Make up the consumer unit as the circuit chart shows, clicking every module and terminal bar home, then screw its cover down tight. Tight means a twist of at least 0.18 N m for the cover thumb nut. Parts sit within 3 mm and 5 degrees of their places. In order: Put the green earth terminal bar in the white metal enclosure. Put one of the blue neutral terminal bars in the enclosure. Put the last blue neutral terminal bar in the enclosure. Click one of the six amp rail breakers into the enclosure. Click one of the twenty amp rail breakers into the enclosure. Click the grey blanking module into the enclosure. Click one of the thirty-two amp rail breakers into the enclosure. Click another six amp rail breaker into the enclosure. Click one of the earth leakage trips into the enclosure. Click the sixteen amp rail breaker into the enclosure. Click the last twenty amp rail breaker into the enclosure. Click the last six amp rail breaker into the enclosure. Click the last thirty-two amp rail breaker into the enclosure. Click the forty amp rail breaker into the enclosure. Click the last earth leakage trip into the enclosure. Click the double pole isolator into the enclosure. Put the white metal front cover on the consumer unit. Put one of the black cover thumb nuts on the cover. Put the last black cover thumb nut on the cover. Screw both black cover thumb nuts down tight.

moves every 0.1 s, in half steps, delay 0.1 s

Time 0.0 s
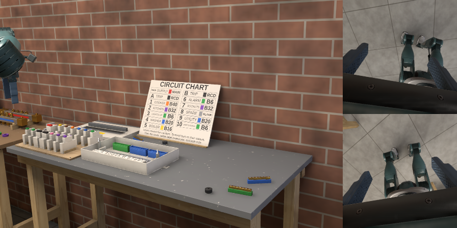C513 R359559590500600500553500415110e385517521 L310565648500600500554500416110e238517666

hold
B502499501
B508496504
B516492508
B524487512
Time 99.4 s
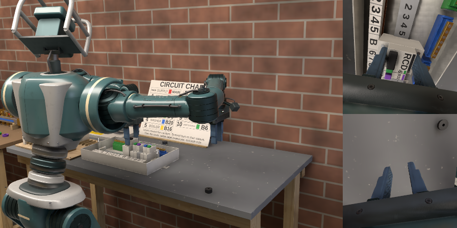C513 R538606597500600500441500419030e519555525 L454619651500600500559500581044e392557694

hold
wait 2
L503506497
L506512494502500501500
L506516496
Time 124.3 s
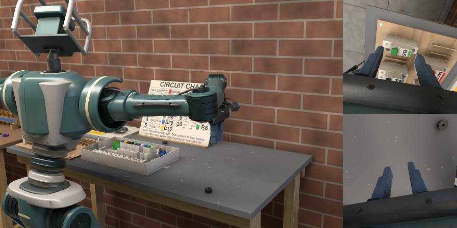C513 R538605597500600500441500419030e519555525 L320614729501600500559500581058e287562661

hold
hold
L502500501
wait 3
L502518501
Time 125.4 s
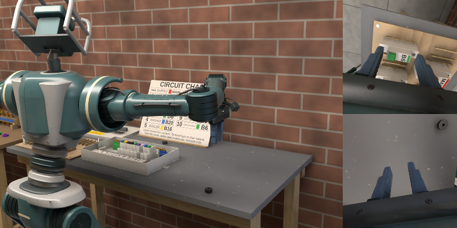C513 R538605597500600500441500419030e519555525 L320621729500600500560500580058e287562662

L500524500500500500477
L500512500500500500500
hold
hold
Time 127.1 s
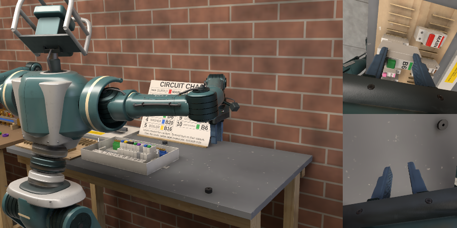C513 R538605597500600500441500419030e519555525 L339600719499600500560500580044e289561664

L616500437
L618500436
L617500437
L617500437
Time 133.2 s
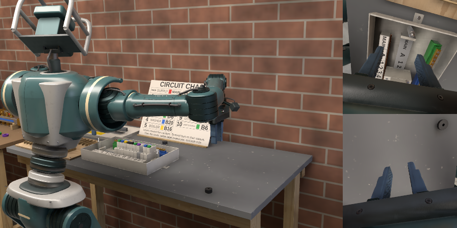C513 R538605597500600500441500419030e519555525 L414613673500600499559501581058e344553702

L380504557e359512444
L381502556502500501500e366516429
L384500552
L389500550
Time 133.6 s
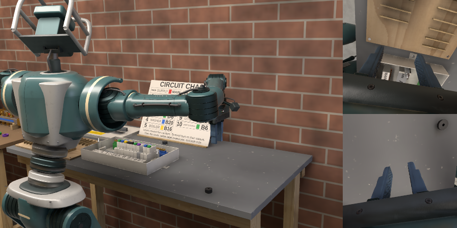C513 R538605597500600500441500419030e519555525 L389614685500600500559500581058e313555690

L408502544
L432502531
L462502518
L485500507
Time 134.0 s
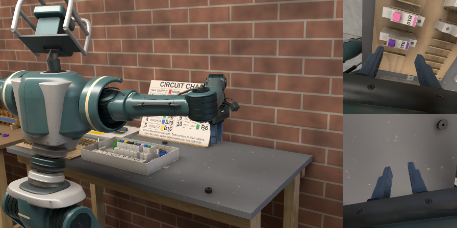C513 R538605597500600500441500419030e519555525 L371614693501600500559500581058e296559675

hold
hold
L499516497500502500500
L497534497
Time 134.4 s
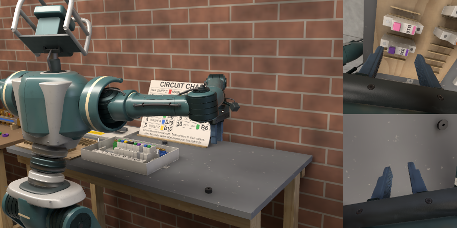C513 R538605597500600500441500419030e519555525 L368614695500600500559500581058e295559673

L496544499
L498544499
L500536500
L500524500500500500477
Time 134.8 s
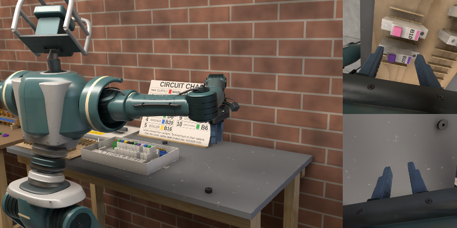C513 R538605597500600500441500419030e519555525 L367622694500600500560500580058e295560673

L500512500
hold
hold
hold
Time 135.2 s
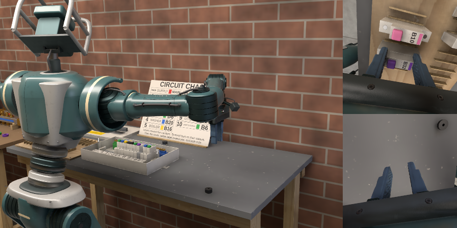C513 R538605597500600500441500419030e519555525 L367625694500600500560500580045e295560674

hold
L500494500
L500464500
L502430501
L504406499
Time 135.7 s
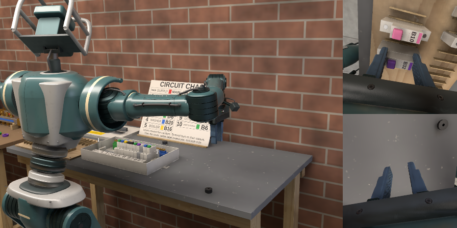C513 R538605597500600500441500419030e519555525 L367622694500600500560500580044e295560673

L507402498
L522418491
L545446482
L578472470e560472559
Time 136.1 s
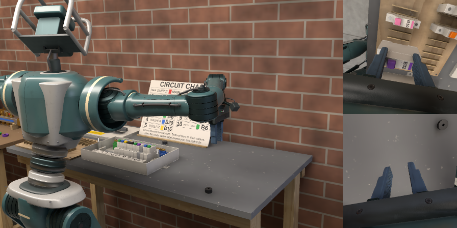C513 R538605597500600500441500419030e519555525 L369603693500600500560500580044e296558675

L605488461e585466577
L618496455e606464580
L622500450e621466572
L621500451e632466559
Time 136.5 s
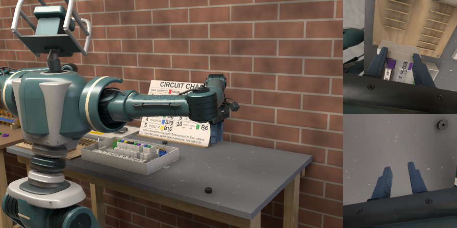C513 R538605597500600500441500419030e519555525 L389600686499600500560500580044e314552690

L623500452
L617500452
L607504455
L592518460
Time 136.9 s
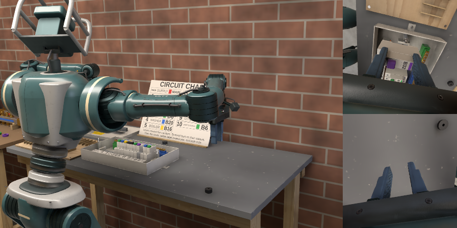C513 R538605597500600500441500419030e519555525 L413600675499600500560501580044e343545700

L578536466
L564562469501498498500
L553580470e566528498
L538576475
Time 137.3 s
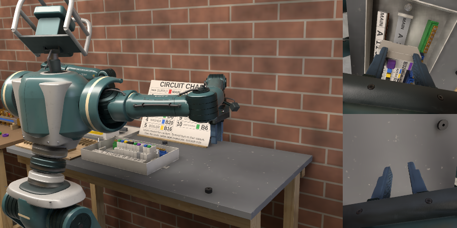C513 R538605597500600500441500419030e519555525 L430607667499600500559500581044e364548701

L525558483
L511532493
hold
L500500500
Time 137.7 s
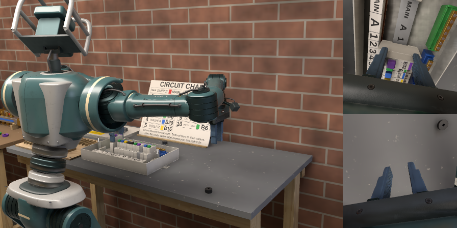C513 R538605597500600500441500419030e519555525 L436619663500600500559500581044e372553701

hold
hold
L503506499
L503512497498500499500
L503516497
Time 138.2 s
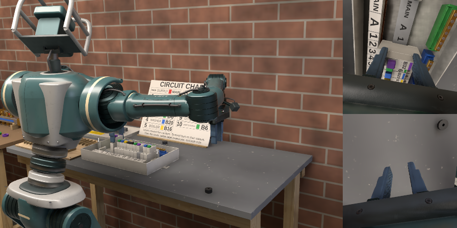C513 R538605597500600500441500419030e519555525 L437620663500600500559500581044e373553701

L503516499
L500516500
L500518500
L500522500
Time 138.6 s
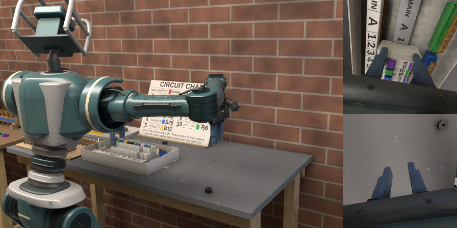C513 R538605597500600500441500419030e519555525 L437623663500600499559501581044e373555701

L500530500
L500534500
L497536501
hold
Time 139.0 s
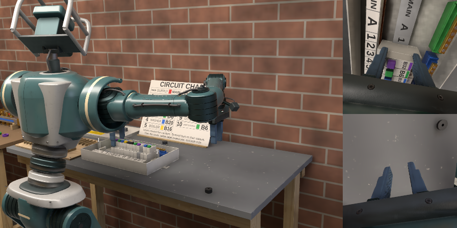C513 R537605597500600500441500419030e519555525 L437624662500600499559500581044e374556701

L497534501
L497516501
L500500500
L500496500
hold
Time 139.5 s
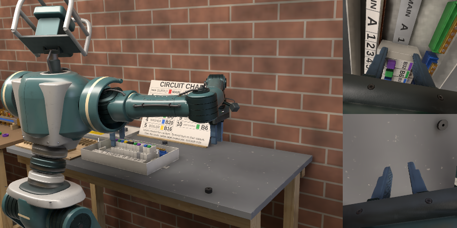C513 R538606597500600500441500419030e519555525 L437624662500600500559500581044e373556701

hold
hold
L500500500500500500500
hold
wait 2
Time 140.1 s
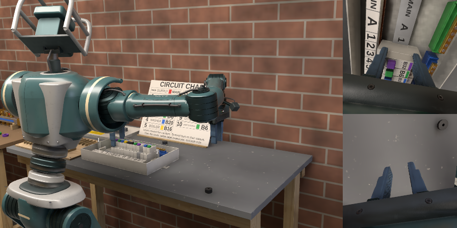C513 R538605597500600500441500419030e519555525 L437624662501600500559500581044e373556701

L500500500500500500514
L500498500
hold
L500498500499500502500
hold
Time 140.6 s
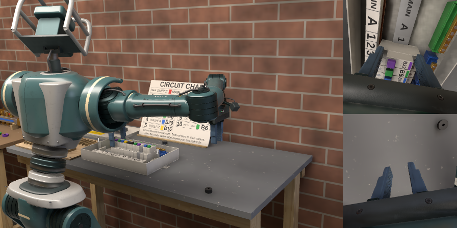C513 R538605597500600500441500419030e519555525 L437624662501600500559500581058e373556701

L500500500
L498500499
L497480501
L496454505
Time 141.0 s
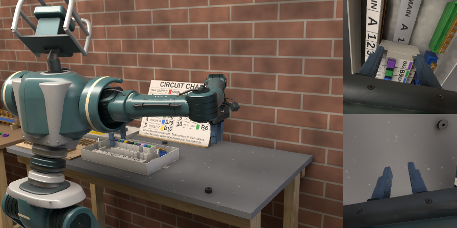C513 R538605597500600500441500419030e519555525 L437624662500600499559501581058e374556701

L483448517
L467458535
L447476555
L432490572
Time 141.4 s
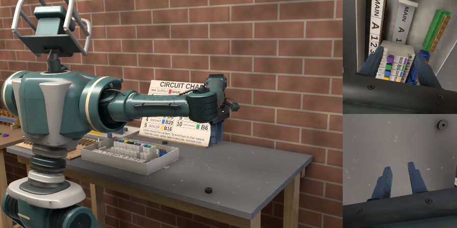C513 R538606597500600500441500419030e519555525 L434614666500600500559500581058e367551701

L420498582
L416502587
L414502588e389504484
L414502588e400504477
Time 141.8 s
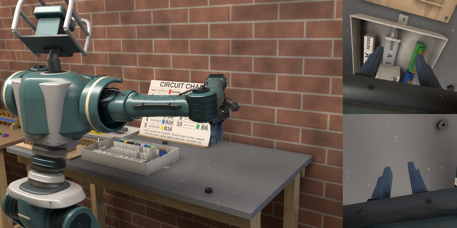C513 R538605597500600500441500419030e519555525 L418613683500600499559500581058e345552702

L413502590e410506473
L414502588
L414502586
L414502588502500501500
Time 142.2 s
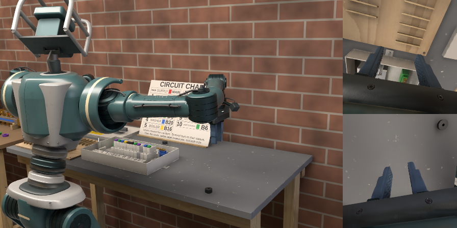C513 R538605597500600500441500419030e519555525 L400614702500600499559501581058e325554696

L418502583
L421502578
L437502565
L453502549
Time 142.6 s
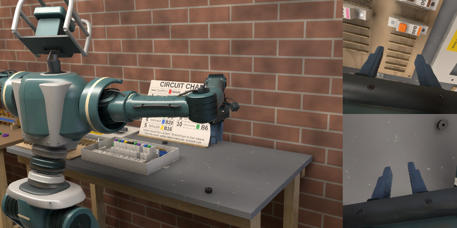C513 R538605597500600500441500419030e519555525 L383614720500600499559500581058e313556690

L474500527
hold
hold
L502500501
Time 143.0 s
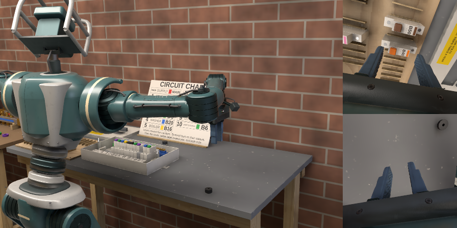C513 R538605597500600500441500419030e519555525 L376614726500600500559500581058e311557688

hold
hold
L501512498500502500500
L501528498
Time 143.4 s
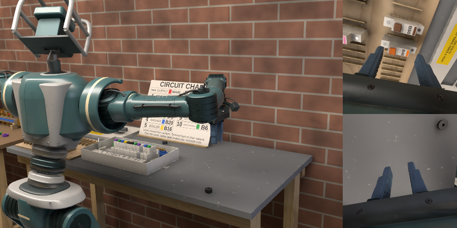C513 R538605597500600500441500419030e519555525 L376614727500600500559500581058e311557689

L499540497e502500501
L498544499
L500536500
L500526500500500500477
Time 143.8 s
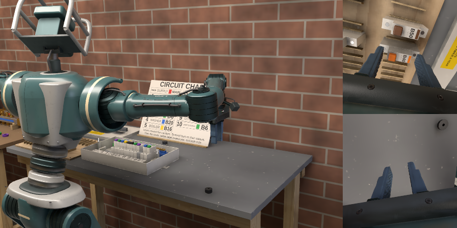C513 R538605597500600500441500419030e519555525 L376621726500600500560500580058e311557689

L500514500
L500506500
hold
hold
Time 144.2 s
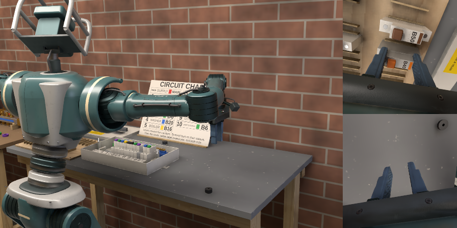C513 R538605597500600500441500419030e519555525 L376625726500600500560500580045e312558689

hold
L500498500
L500470500
L502432501
L503404499
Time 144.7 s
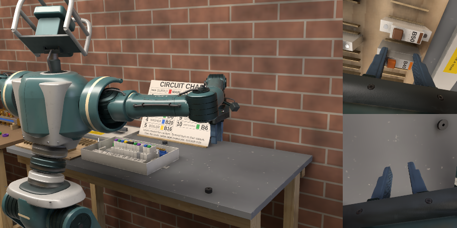C513 R538605597500600500441500419030e519555525 L376625726500600500560500580044e312558689

L503400497
L517418483
L536442464
L561470437
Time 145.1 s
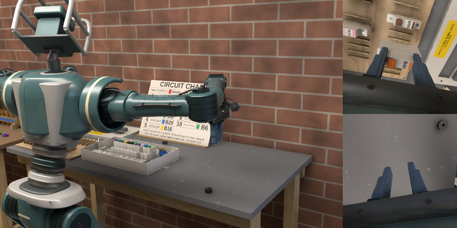C513 R538605597500600500441500419030e519555525 L378604725500600500559500580044e312554689

L579488415e535484521
L590498402e550478526
L591500398e560480529
L591500398e570482531
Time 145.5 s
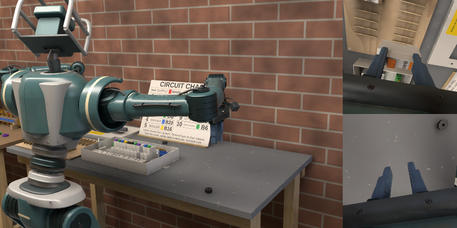C513 R538605597500600500441500419030e519555525 L393600708500600500560500580044e319551693

L593498399e587478531
L592500401e596478528
L589500404499498497500e601480521
L579510413e599488514
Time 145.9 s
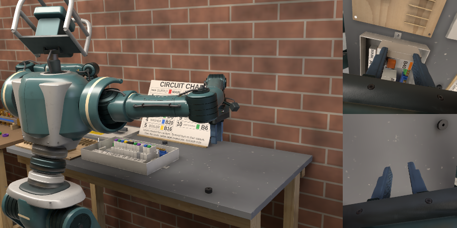C513 R538605597500600500441500419030e519555525 L411600687499600500560500580044e337546699

L568526428e590500509
L560554445e581512505
L551578457e573528503
L541580468500500500500
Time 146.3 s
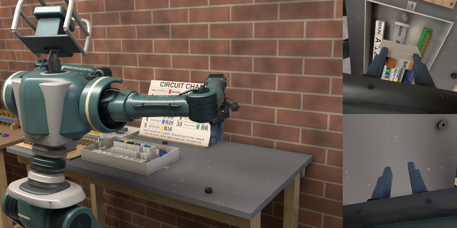C513 R538605597500600500441500419030e519555525 L425604672500600500559500581044e357546701

L529566478
L517538489
hold
hold
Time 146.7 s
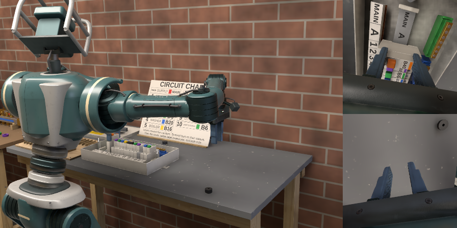C513 R538605597500600500441500419030e519555525 L433619666500600500559500581044e368552701

hold
hold
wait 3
L503504497
L504512495
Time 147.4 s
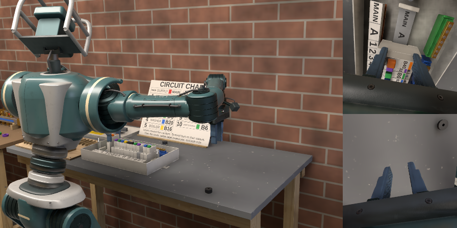C513 R538605597500600500441500419030e519555525 L433619666500600500559500581044e368552701

L503516497498502499500
L503518499
L502518501500500500500
L500520500
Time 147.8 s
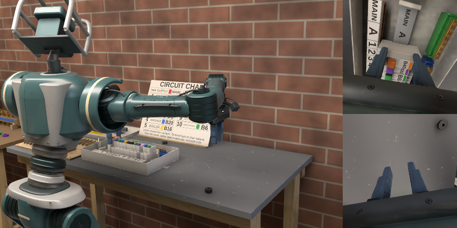C513 R538605597500600500441500419030e519555525 L433622665500600499560501580044e368554701

L498522499
L498530499
L498534499
L497536501
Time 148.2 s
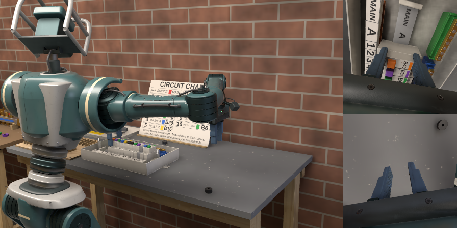C513 R538605597500600500441500419030e519555525 L434624665500600500559500580044e369555701

hold
L497534501
L497516501
L497500501
L497496501
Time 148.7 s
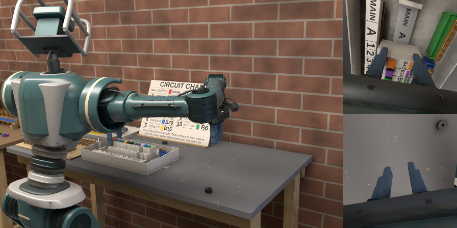C513 R538606597500600500441500419030e519555525 L434624665501600500559500581044e369555701

hold
hold
hold
L500500500500500500500
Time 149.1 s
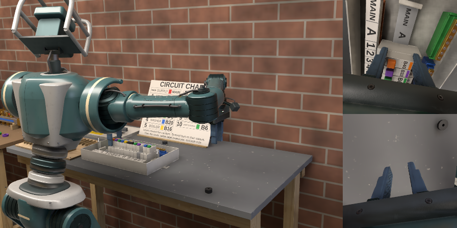C513 R538605597500600500441500419030e519555525 L434624665501600500559500581044e369555701

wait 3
L500500500500500500514
L498498499
L497498501499500502500
hold
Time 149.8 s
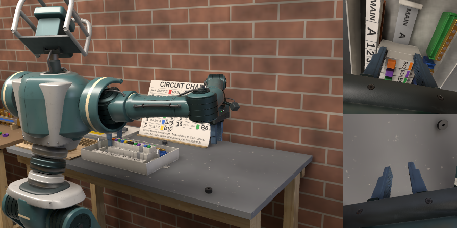C513 R538605597500600500441500419030e519555525 L434624665500600500559500580054e369555701

hold
hold
L500498500
L497478501
L492452504
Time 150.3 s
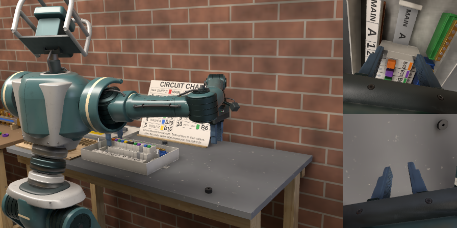C513 R538605597500600500441500419030e519555525 L433624665500600499559501581058e369555701

L474446514
L448458526
L422476540
L401490552
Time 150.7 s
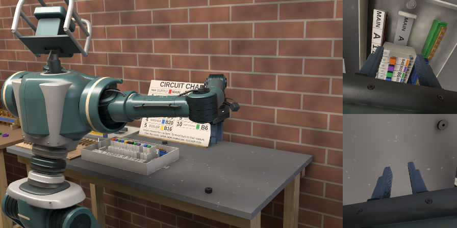C513 R538606597500600500441500419030e519555525 L428614668500600500559500581058e361550702

L391500557
L386502558
L386502558e367512457
L386500558e373510445
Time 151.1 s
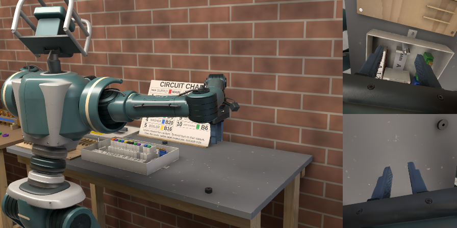C513 R538605597500600500441500419030e519555525 L406613680500600499559500580058e333553699

L388500558
L388502558
L386502559
L386502558
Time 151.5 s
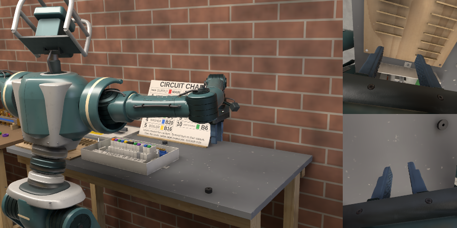C513 R538605597500600500441500419030e519555525 L383613692501600499559500580058e307556685

L386502558
L388502558
L392500555
L397500551
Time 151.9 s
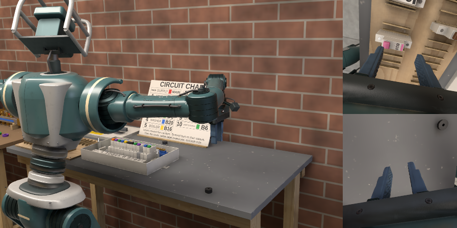C513 R538605597500600500441500419030e519555525 L359613704501600499559500581058e292561669

L415502542e481512464
L437502533e487512476
L466500520
hold
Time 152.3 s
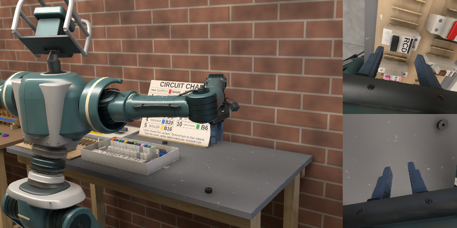C513 R538605597500600500441500419030e519555525 L341614714501600500559500580058e287564661

hold
hold
hold
hold
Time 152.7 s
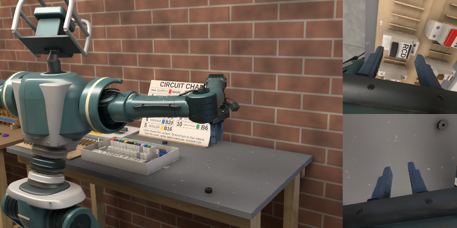C513 R538605597500600500441500419030e519555525 L339614715500600500559500580058e287564661

hold
L502500501
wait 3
L501518498
L503536497
